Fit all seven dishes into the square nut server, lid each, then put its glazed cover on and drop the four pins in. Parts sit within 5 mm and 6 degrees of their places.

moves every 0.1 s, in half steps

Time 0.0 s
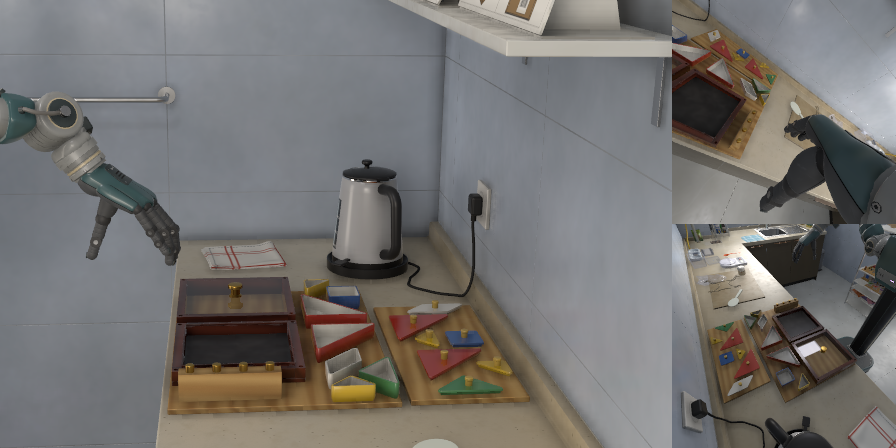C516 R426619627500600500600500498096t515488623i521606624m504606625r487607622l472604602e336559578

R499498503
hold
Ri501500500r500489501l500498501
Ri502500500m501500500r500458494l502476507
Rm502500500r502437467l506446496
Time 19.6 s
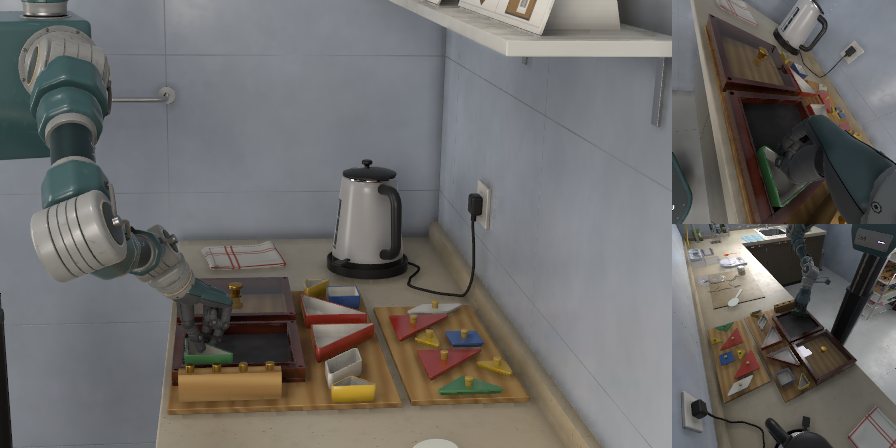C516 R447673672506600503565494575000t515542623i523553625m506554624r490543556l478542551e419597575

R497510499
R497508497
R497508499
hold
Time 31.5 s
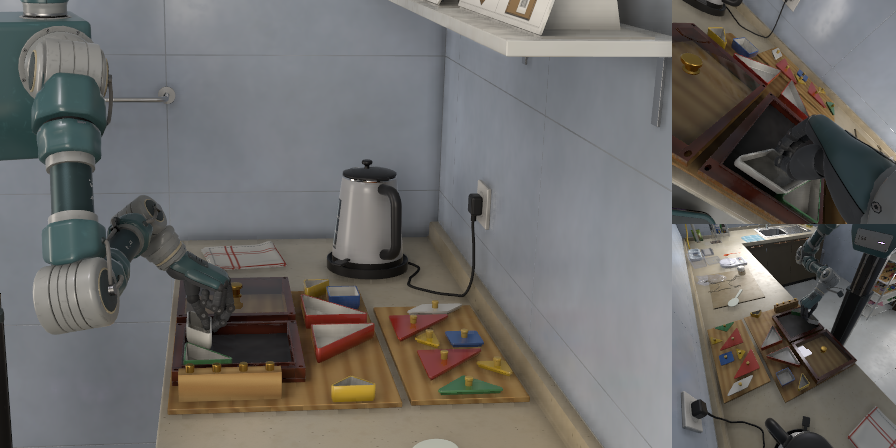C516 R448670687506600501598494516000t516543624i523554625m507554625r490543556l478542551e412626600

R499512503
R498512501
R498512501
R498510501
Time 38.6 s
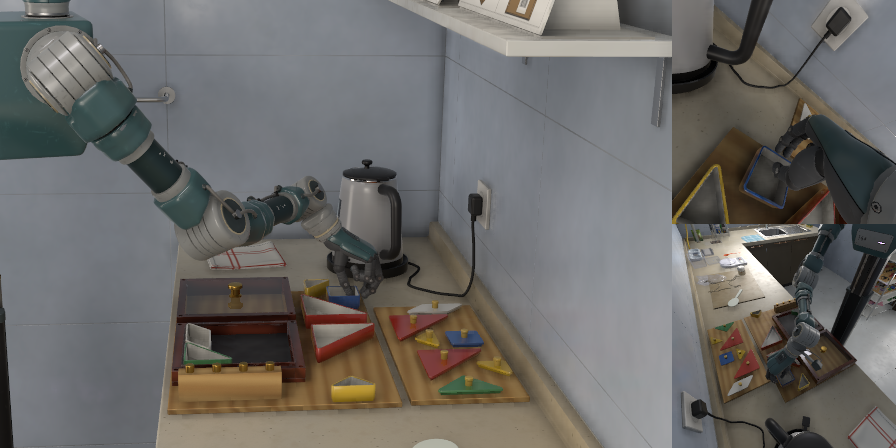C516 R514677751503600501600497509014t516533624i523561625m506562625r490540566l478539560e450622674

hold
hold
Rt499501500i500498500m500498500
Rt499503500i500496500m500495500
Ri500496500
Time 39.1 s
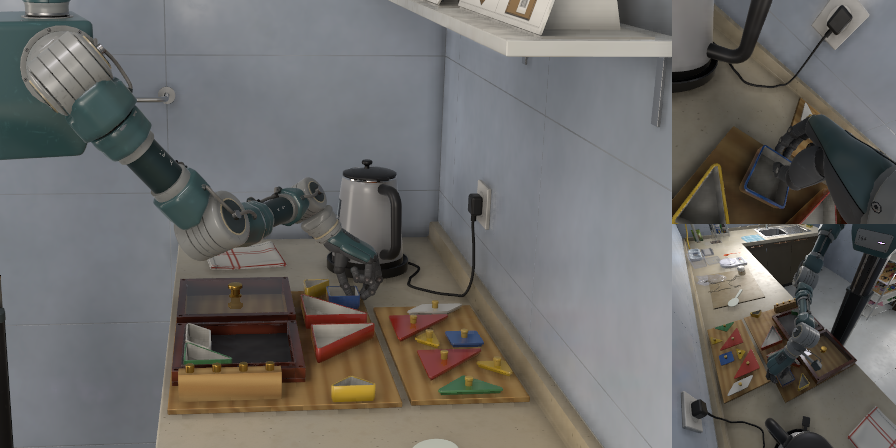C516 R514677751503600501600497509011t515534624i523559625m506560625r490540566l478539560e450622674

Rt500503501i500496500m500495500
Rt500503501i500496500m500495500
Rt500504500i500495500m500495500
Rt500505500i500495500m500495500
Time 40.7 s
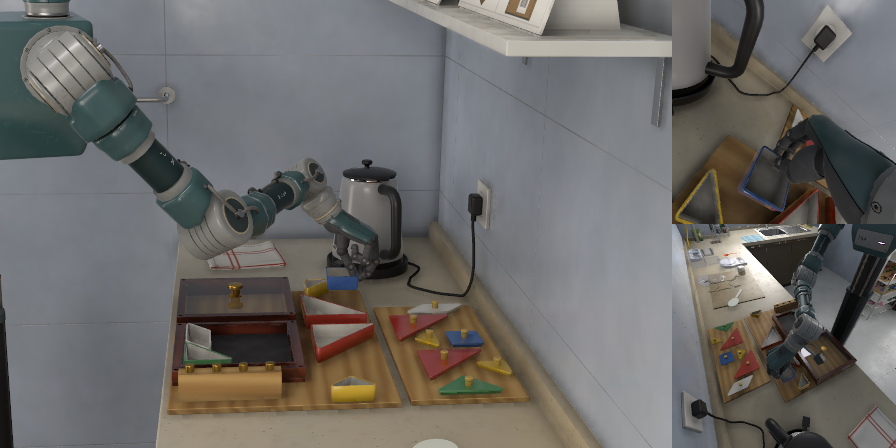C516 R514667751503600501600497509000t516541624i524552625m507552624r491540558l479540553e452621673

Rr499501499l500501499
hold
R497498497500498500500
R488492486500494500500r500501499l500501499
R479488470500490500500
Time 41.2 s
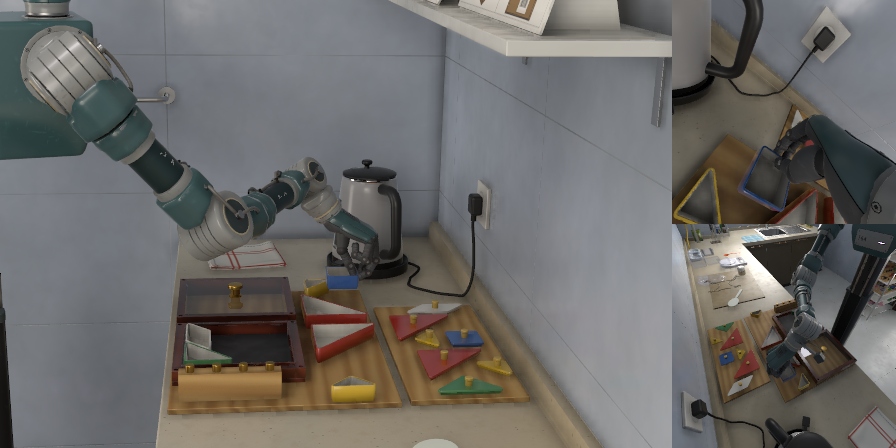C516 R513667750503600501599497511000t516541624i524552625m507552624r490542557l478541552e452622671

R467486451500486500500e498520429
R457490433500480500500e495524406
R445494415500474500500e488524384
R437494401500470500500e481518367
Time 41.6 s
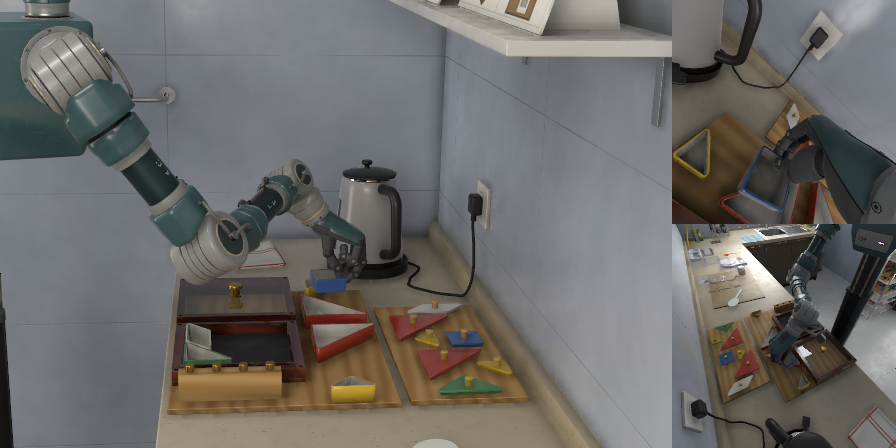C516 R505665737504600501597496524000t516541624i524552625m507552624r490542556l478542551e450627653

R431494392501468502500e477506358
R430496390501466502500e474492355
R431498392500466500500e474476355
R431500392498466501500
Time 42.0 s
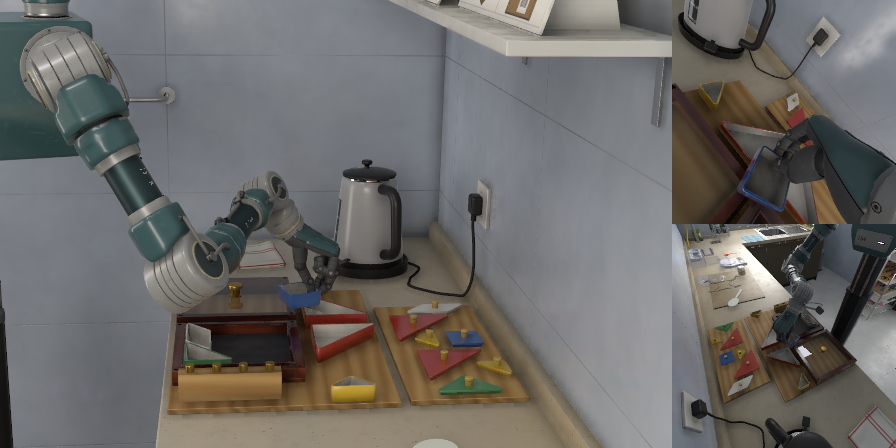C516 R492663715504600503589495545000t516541624i524552625m507552624r490542556l478542551e445626623

R429500393499466503500
R431500392501466502500
R431502392501466502500
R434502393500468500500
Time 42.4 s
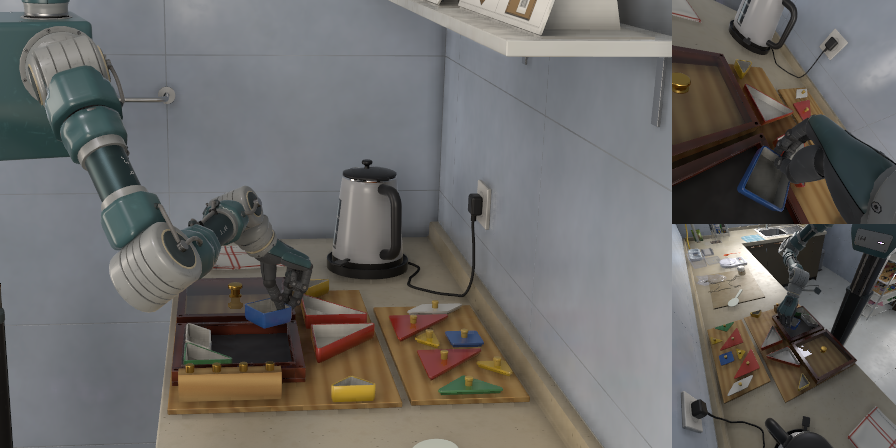C516 R478664693503600503576496565000t516541624i524552625m507552624r490542556l478542551e438613595

R443504411498474501500
R454504431499478503500
R468506455501484502500
R479506470500490500500
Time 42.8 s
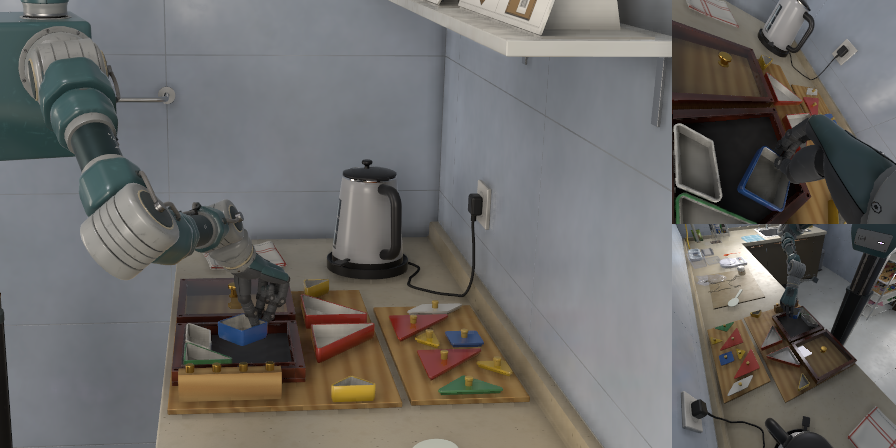C516 R469664678502600503564496577000t516541624i524552625m507552624r490542556l478542551e434596580

R488508486
R493508494
R497506499
hold
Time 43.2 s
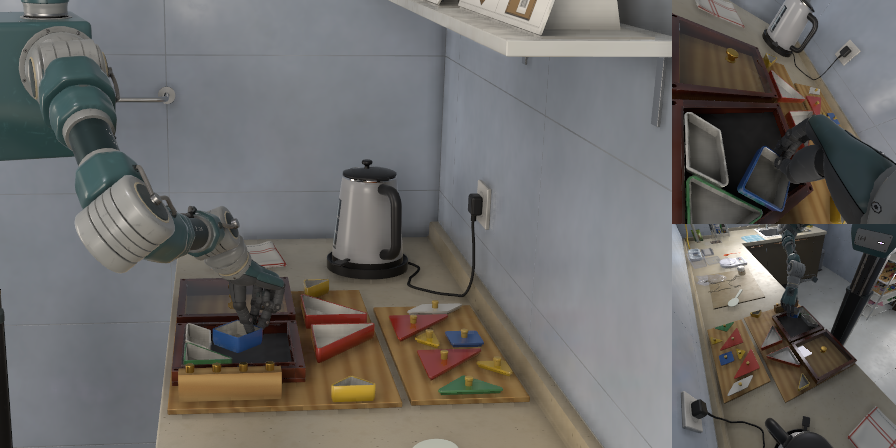C516 R467666676502600503563496578000t516541624i524552625m507552624r490542556l478542551e433594578

hold
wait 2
R499500503
R500502504500498500500
R500506504
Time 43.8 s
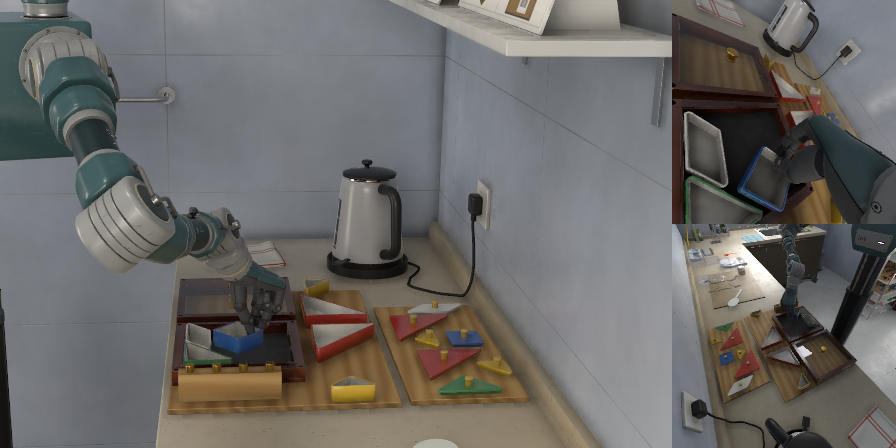C516 R468667676502600503562496578000t516541624i524552625m507552624r490542556l478542551e433594579

R499508503
R496510502
R496512500
R498512501
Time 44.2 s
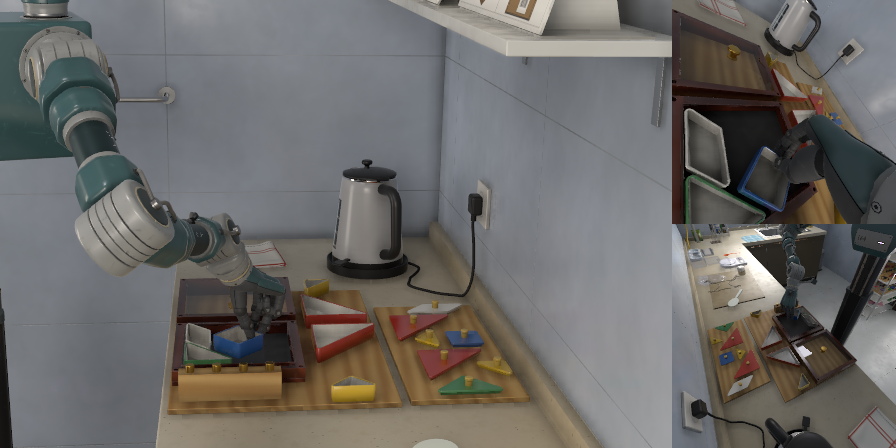C516 R468669676502600504562496578000t516541624i524552625m507552624r490542556l478542551e433596579

R498512501t505539475i494478488m498481488r500501500
R498510501
R496510502
R496510502
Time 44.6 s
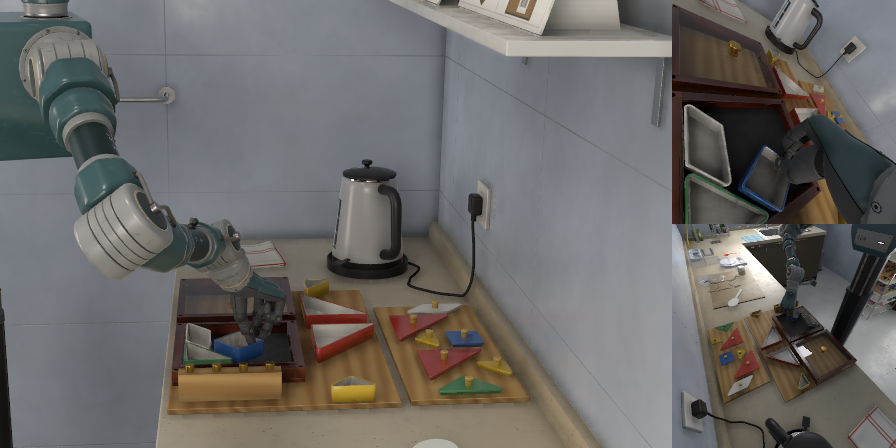C516 R468671676502600504562496578000t515541623i523553625m506552624r490543556l478542551e432597580

R498512501
R498512501
R498512501
R496510500
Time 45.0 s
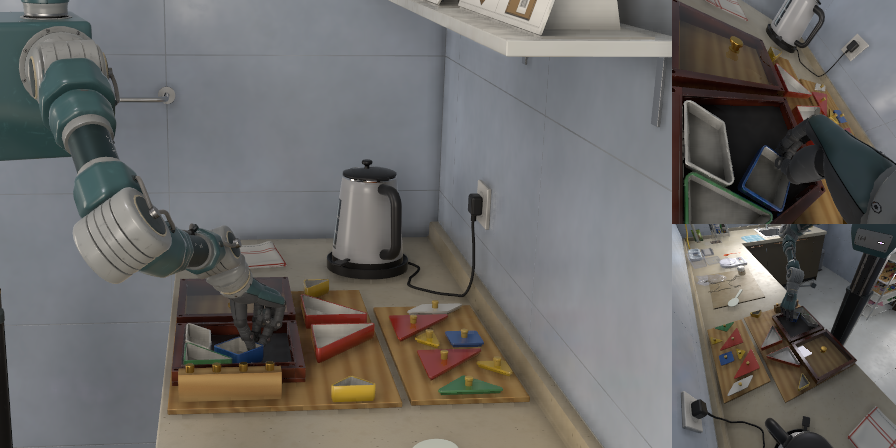C516 R468674676502600503562496578000t515541623i523553625m506552624r490543556l478542551e432598580

R496510500
hold
R498504501
hold
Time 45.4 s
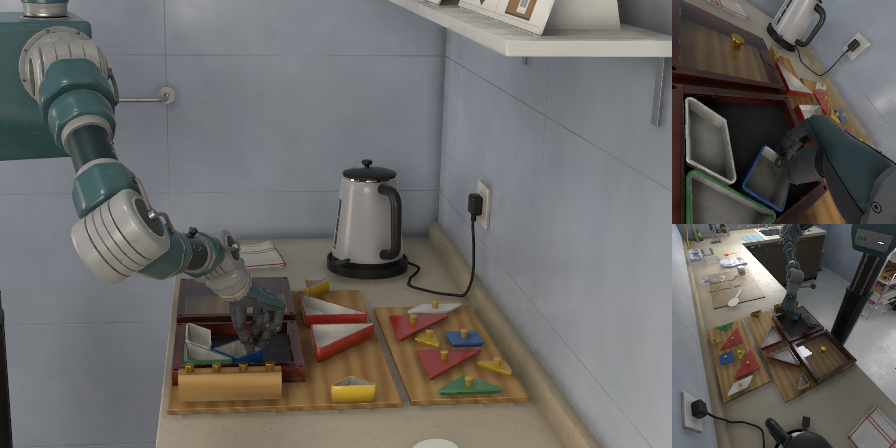C516 R467675676502600504562496578000t515541623i523553625m506552624r490543556l478542551e431599580

hold
R498498501t505538477i495477488
hold
hold
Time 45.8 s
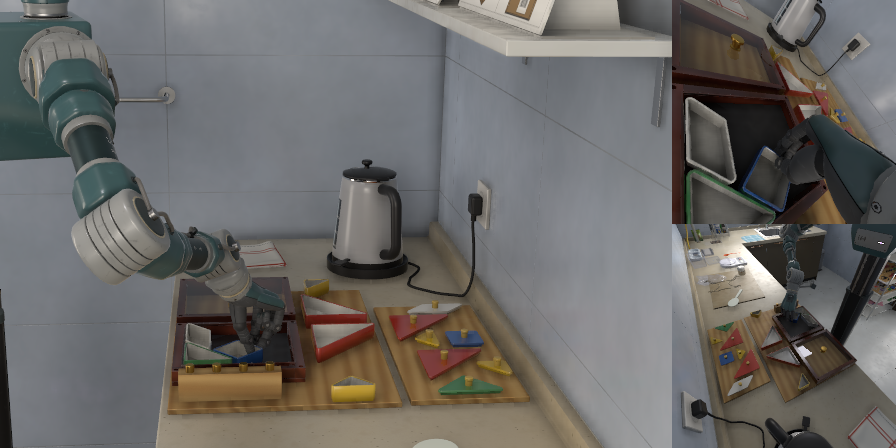C516 R467675676502600503562496578000t515541623i524552625m506552624r490543556l478542551e431599580

hold
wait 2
Rt502523489i497487494m499489494
Rt500502499i500499499m500499499
R498500501t500499500i499501500m501501500
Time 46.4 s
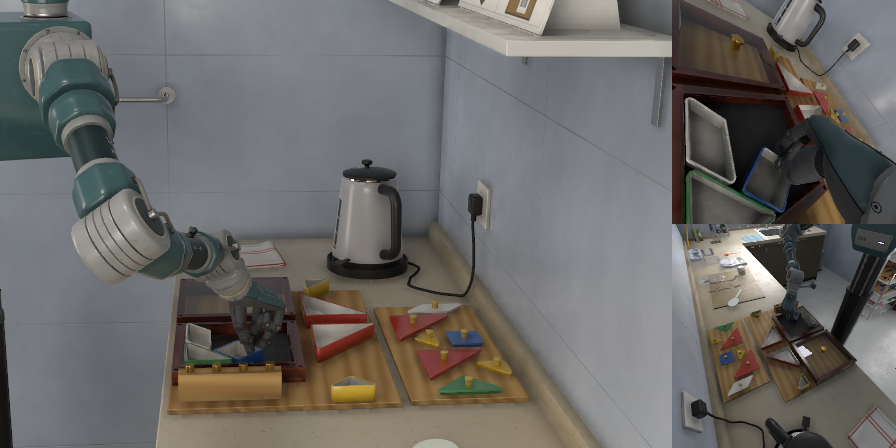C516 R467675676502600504562496578000t515539624i525552625m504552625r490543556l478542551e431599580

Ri500502500m502502500
Rt500499500i500502500m500502500
Rt500499500i500503500m500502500
Rt500495500i499506500m500505500r500498502l500499501
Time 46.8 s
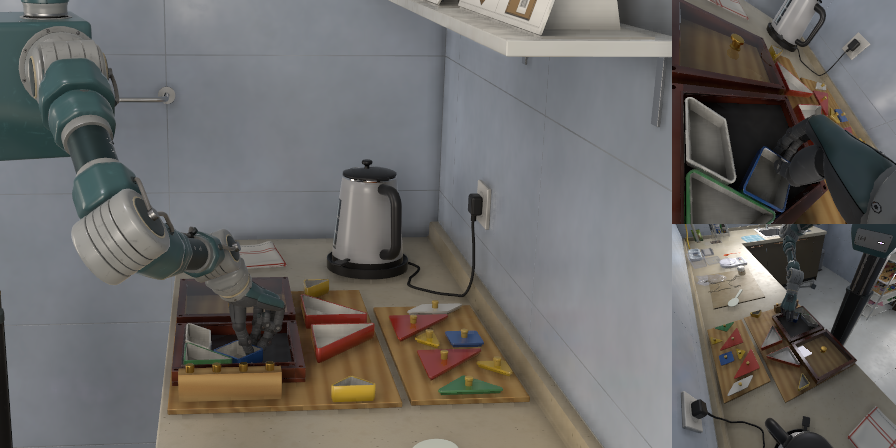C516 R468675676502600503562496578004t515537624i524556625m506556625r490543556l478542551e431599580

Rr500497504l501498505
Rm501504500r500499506l500499503
Rr500500504l501499505
R497490503i500501501m500502501r500500502l501499504
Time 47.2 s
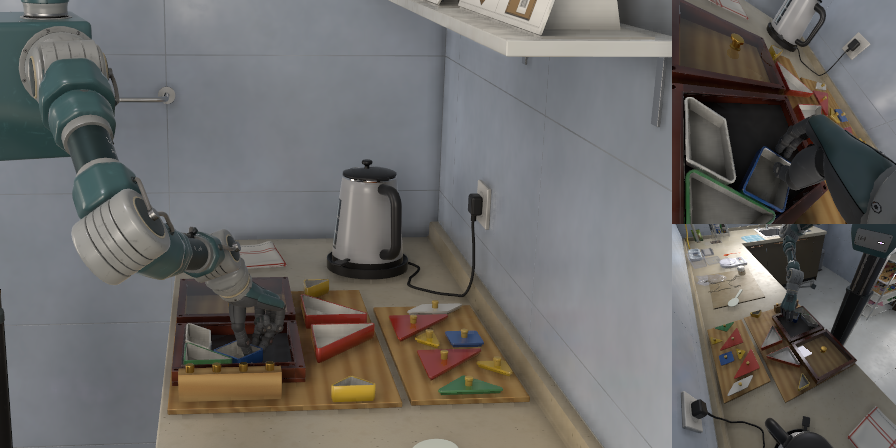C516 R468675676502600503562496578012t515533624i523560625m506560625r490541562l479540556e431599580

R497470503r500500502
R502458514500496500500r500500502l500500502
R510462544500490500500r500500502
R518474579500482500500r500500502l500500501
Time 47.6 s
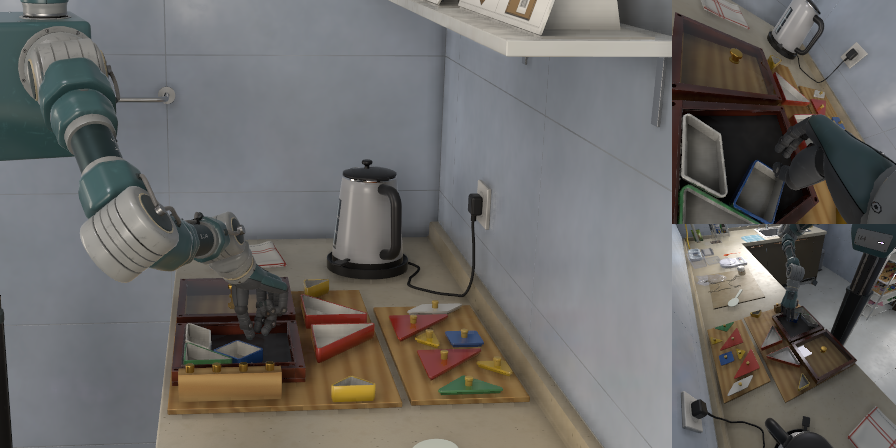C516 R469668681502600504559496581013t515533624i523561626m506561626r490540564l479539559e434598581

R527486610500474500500r500500502
R531492626500470500500
R534496633500468500500
R533498631499468498500
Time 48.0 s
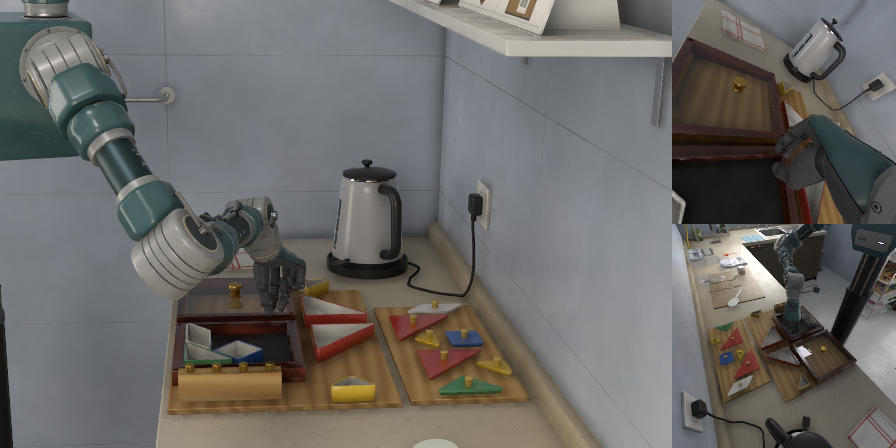C516 R476667707501600504540496591013t515533624i523561626m506561626r490540566l479539560e447611600

R531498630499470498500
R531498630500470500500
R531500630502470499500
R533502629502468499500
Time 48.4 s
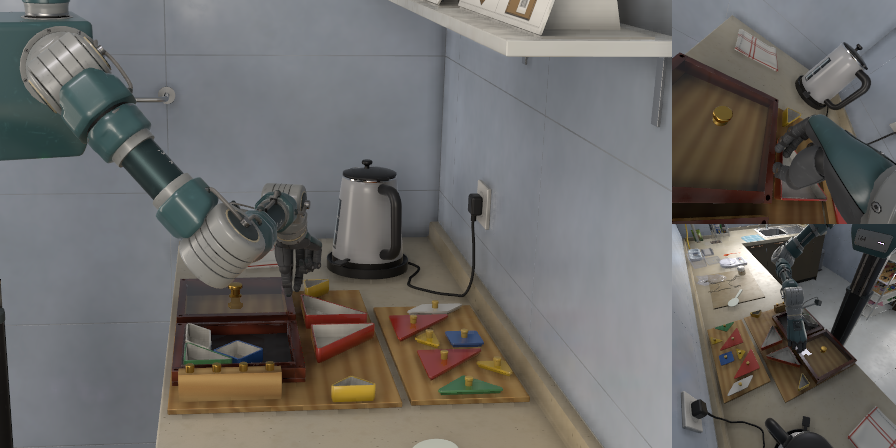C516 R482667733500600503520497598013t515533624i523561626m506561626r490540566l479539560e459615625

R531502630501468497500
R532502628501470497500
R530506624502472499500
R525508607500476500500
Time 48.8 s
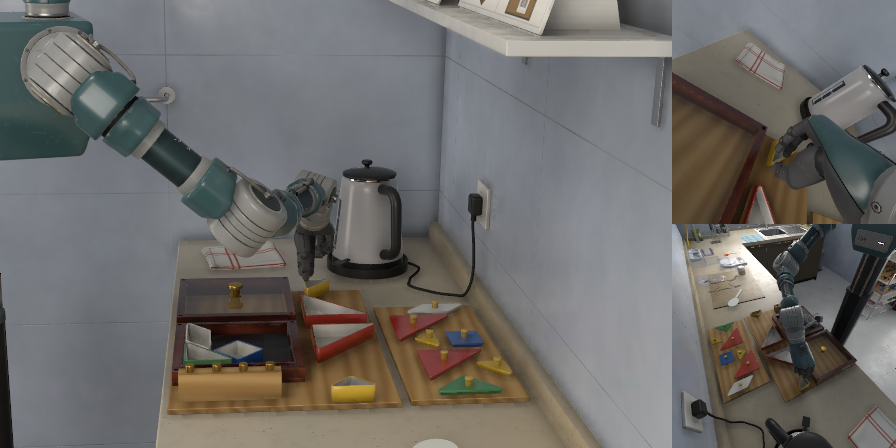C516 R489669759499600504498496600013t515533624i523561626m506561626r490540566l479539560e466612653

R519510581499482498500
R511510552501488497500
R506512526502494499500
R500510511502498499500
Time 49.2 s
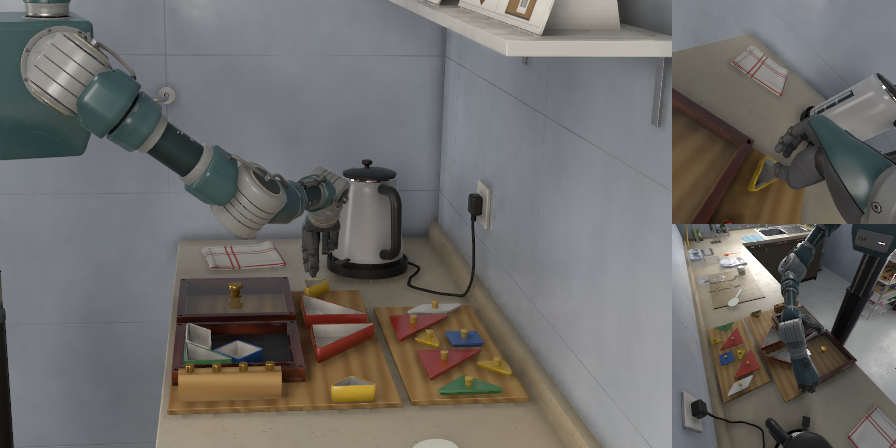C516 R491671769499600503490496599013t515533624i523561626m506561626r490540566l479539560e465609669

R499506503
hold
R498500501500500500500
hold
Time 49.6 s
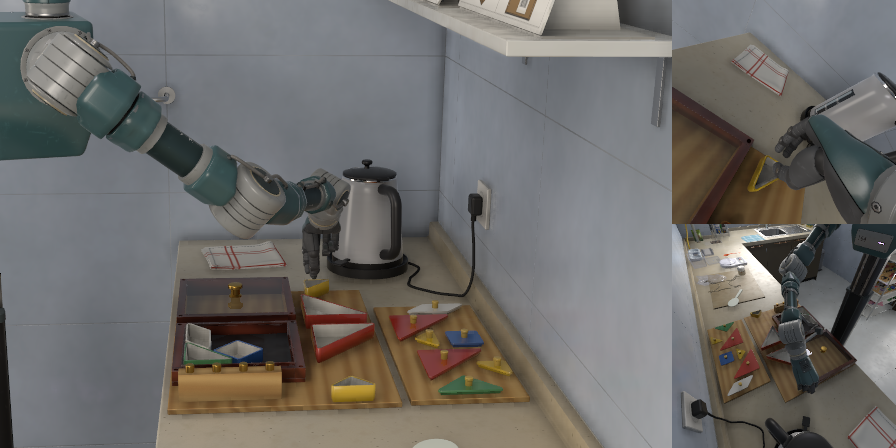C516 R491672769499600504490496599013t515533624i523561626m506561626r490540566l479539560e465610669

hold
hold
R497512499
R498526501
R498530501
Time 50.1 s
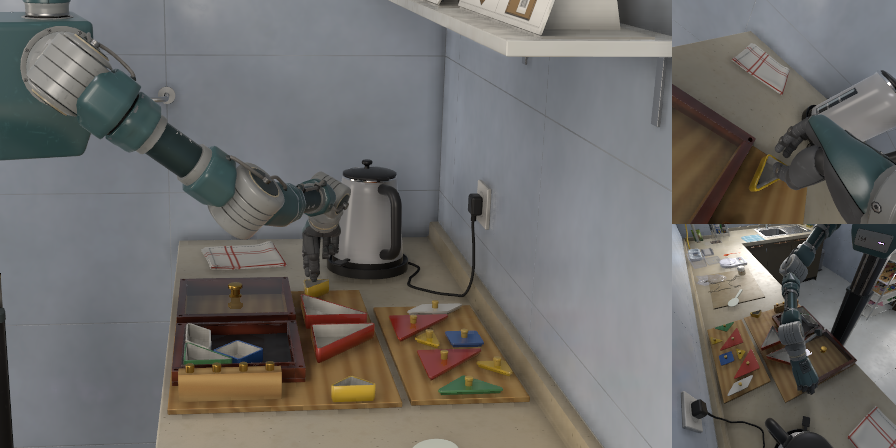C516 R492674769499600504490496599013t515533624i523561626m506561626r490540566l479539560e464610670

R498524501
hold
R497504499
hold
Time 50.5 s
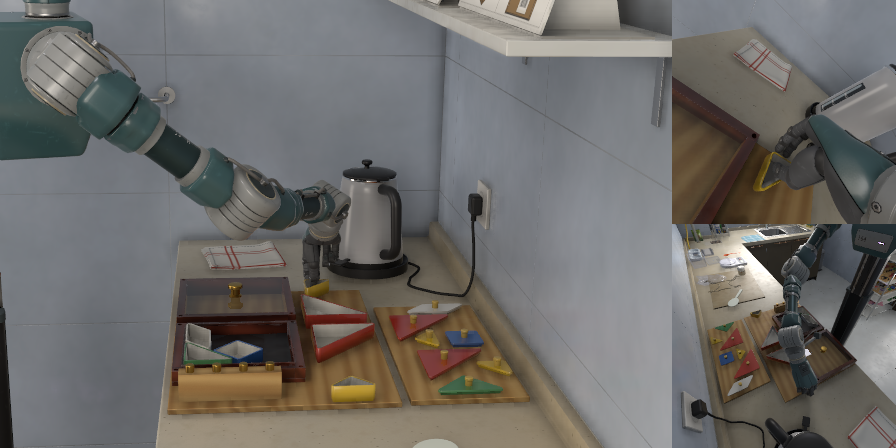C516 R492677769499600504490496599013t515533624i523561626m506561626r490540566l479539560e463611672

Rt500504501i500493500m500495500
hold
Rt500505500i500493499m500494499
Rt500506499i500494499m500494499
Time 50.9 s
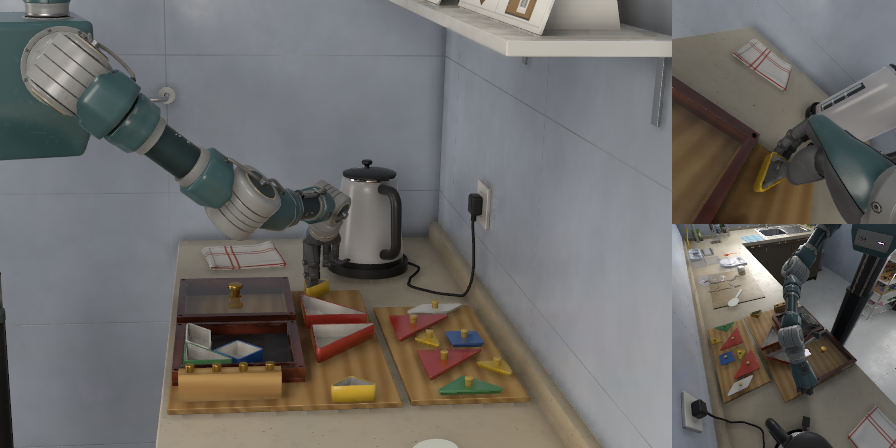C516 R492677769499600504490496599004t515537625i524555626m506556625r490540566l479539560e463611671

R498494501t500506500m500495500
R498484501t500501499i500499499m500501500
R498472501t502517493i498492496m500494496r500500499l500500499
R498462501t505533483i496485493m499486491r500500497l500500497e517484493
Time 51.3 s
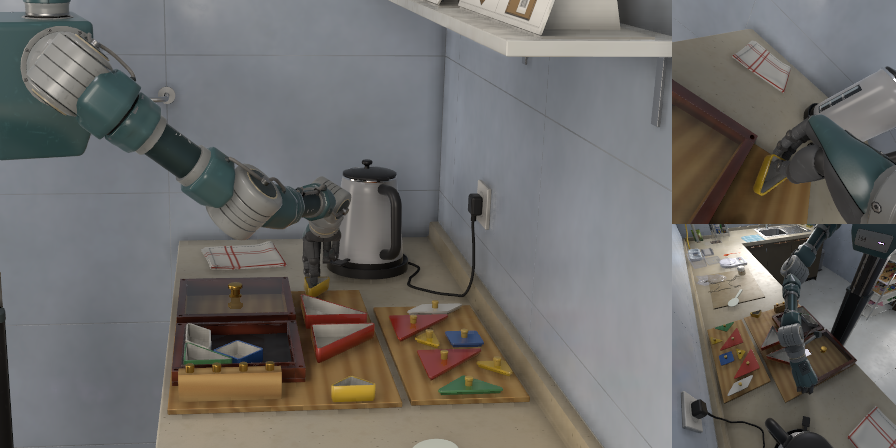C516 R492675769499600504490496599000t515539624i524552625m506554625r490540566l479539559e464611671

R498460501t507542474i494479489m498480487l501500497
R497464499t507540475r500500497
R496474500t507540475m498480487r500500497l501501498
Ri494479489m498480488r500500497l500500498
